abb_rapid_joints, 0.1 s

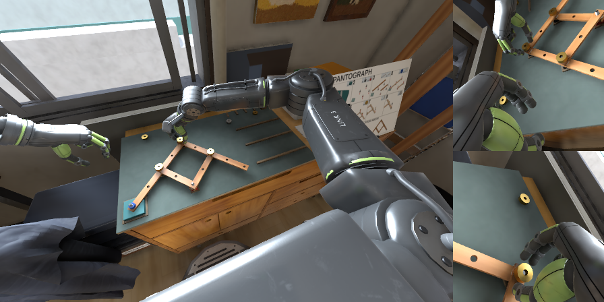R joints 93 25 -101 90 71 -49 36, 552 -5 60, 0 -1 -100, 79 62 -1, 32, tips 15 23 125, 24 70 125, 6 71 126, -10 40 66, -21 38 59. L joints 92 62 -87 95 115 -65 -41, 488 244 133, 0 0 -100, -34 94 0, 36, tips 14 -22 124, 23 -73 126, 6 -72 125, -10 -40 66, -21 -39 60. Torso joints 358. Base. Head -21 51. Camera 94 -27 501, 58 -23 -78, -36 -93 0
T_ROB_R: MoveAbsJ [92.7,24.6,-101.0,90.0,70.8,-48.7,36.3], vmax, fine, tool0;
T_ROB_R: g_MoveTo 32.1;
T_ROB_R: Set_thumb [15.0,23.3,124.8];
T_ROB_R: Set_index [23.6,70.0,125.4];
T_ROB_R: Set_middle [6.3,70.8,125.6];
T_ROB_R: Set_ring [-9.8,40.4,65.7];
T_ROB_R: Set_little [-21.1,38.4,58.8];
T_ROB_L: MoveAbsJ [92.5,61.8,-87.3,94.7,115.1,-65.4,-41.3], vmax, fine, tool0;
T_ROB_L: g_MoveTo 35.7;
T_ROB_L: Set_thumb [14.4,-21.9,124.1];
T_ROB_L: Set_index [23.4,-72.7,125.6];
T_ROB_L: Set_middle [6.0,-72.4,125.1];
T_ROB_L: Set_ring [-9.9,-39.9,66.3];
T_ROB_L: Set_little [-20.9,-38.8,60.0];
Set_torso [357.8];
Set_base [0.0,0.0,0.0];
Set_head [-21.3,51.0];

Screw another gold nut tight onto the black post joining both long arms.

T_ROB_R: MoveAbsJ [90.2,25.3,-97.9,83.9,88.2,-45.4,3.8], vmax, fine, tool0;
T_ROB_R: Set_thumb [14.9,23.0,124.8];
T_ROB_R: Set_index [23.6,69.7,125.4];
T_ROB_R: Set_middle [6.2,71.3,125.8];
T_ROB_R: Set_ring [-9.9,40.5,65.3];
T_ROB_R: Set_little [-20.8,38.4,59.0];
T_ROB_L: MoveAbsJ [92.1,61.7,-86.9,94.6,114.9,-65.4,-41.3], vmax, fine, tool0;
T_ROB_L: Set_thumb [14.6,-21.8,124.1];
T_ROB_L: Set_index [23.3,-72.7,125.5];
T_ROB_L: Set_middle [6.0,-72.4,125.0];
T_ROB_L: Set_ring [-9.9,-40.0,66.3];
T_ROB_L: Set_little [-20.6,-38.8,60.1];
Set_torso [359.1];
Set_base [0.0,0.1,0.0];
Set_head [-21.2,51.0];
